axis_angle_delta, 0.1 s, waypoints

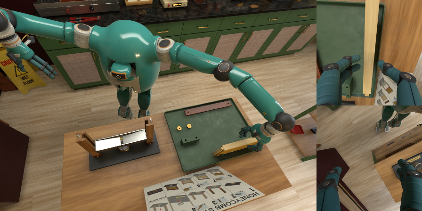R 344 -306 1207, 0 0 -100, 0 100 0, 126, tips 0 -75 146, 12 74 147, -12 74 147. L 391 722 1015, -2 -2 -100, 90 44 -3, 39, tips 0 28 145, 12 -28 146, -12 -28 146. Base. Camera 732 289 1742, -53 -5 -85, -18 98 6

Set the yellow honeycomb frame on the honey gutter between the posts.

right rotation: -0.22 -0.97 -0.11 0.2; index: 0.0 0.0 0.0; middle: 0.0 0.0 0.0
left position: 0.0 0.0 -1.8; rotation: -0.01 0.01 1.00 0.6; gripper: 4.2; thumb: 0.0 0.2 0.0; index: 0.0 -0.2 0.0; middle: 0.0 -0.2 0.0
base: -0.1 0.0 0.0
